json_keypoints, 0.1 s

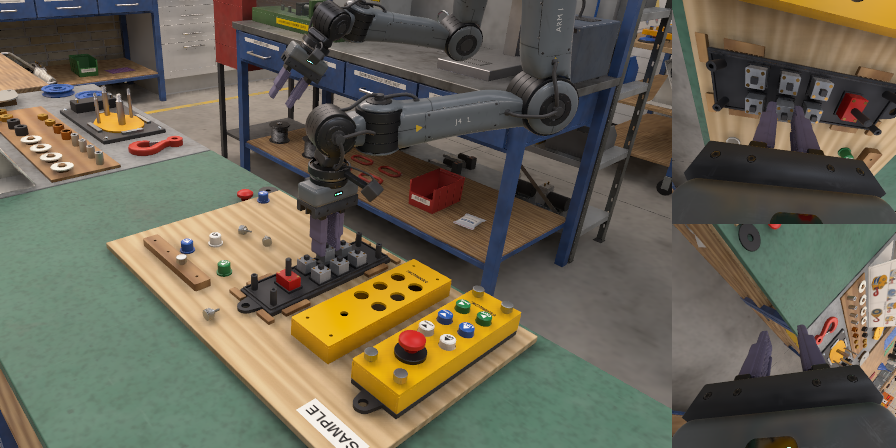R 489 -117 184, 52 15 -84, 77 35 53, 38. L 323 345 61, 0 0 -100, 68 74 0, 23. Base. Camera 239 1216 565, 7 -88 -47, -99 -10 5
{"right": {"points": [426.7, -135.4, 284.8, 466.3, -127.3, 168.2, 510.9, -107.4, 199.0]}, "left": {"points": [323.1, 345.5, 181.2, 337.6, 361.2, 61.2, 308.7, 329.7, 61.2]}, "base": [0.0, 0.0, 0.000]}

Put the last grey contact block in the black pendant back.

{"right": {"points": [427.0, -135.1, 284.5, 466.5, -127.0, 167.9, 511.1, -107.1, 198.7]}, "left": {"points": [323.7, 344.5, 178.1, 329.9, 352.7, 58.2, 316.4, 338.0, 58.1]}}
